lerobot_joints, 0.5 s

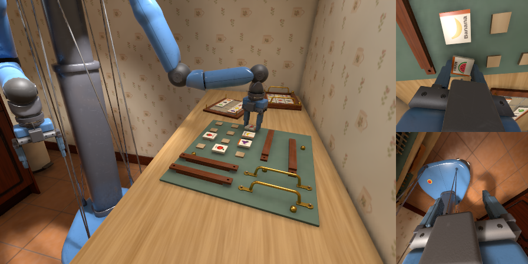R joints -4 -47 136 0 -90 4, 159 -210 836, 0 0 -100, 0 -100 0, 94. L joints 44 18 81 0 -99 -122, 415 539 831, 0 0 -100, -98 -20 0, 48. Torso joints 711. Base. Camera 945 -206 1233, -69 57 -44, 63 77 0
{"right_j1.pos": -3.9, "right_j2.pos": -46.6, "right_j3.pos": 136.3, "right_j4.pos": 0.0, "right_j5.pos": -89.7, "right_j6.pos": 3.9, "right_grip.pos": 100, "left_j1.pos": 43.9, "left_j2.pos": 17.8, "left_j3.pos": 81.2, "left_j4.pos": -0.1, "left_j5.pos": -99.0, "left_j6.pos": -122.3, "left_grip.pos": 51, "t1.pos": 710.6, "forward.pos": 0.0, "left.pos": 0.0, "turn_left.pos": 0.0}

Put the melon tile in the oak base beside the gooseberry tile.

{"right_j1.pos": -3.9, "right_j2.pos": -46.6, "right_j3.pos": 136.3, "right_j4.pos": 0.0, "right_j5.pos": -89.6, "right_j6.pos": 3.9, "right_grip.pos": 100, "left_j1.pos": 44.6, "left_j2.pos": 17.3, "left_j3.pos": 85.0, "left_j4.pos": -0.1, "left_j5.pos": -102.3, "left_j6.pos": -118.8, "left_grip.pos": 47, "t1.pos": 710.7, "forward.pos": 0.0, "left.pos": -0.1, "turn_left.pos": 0.0}
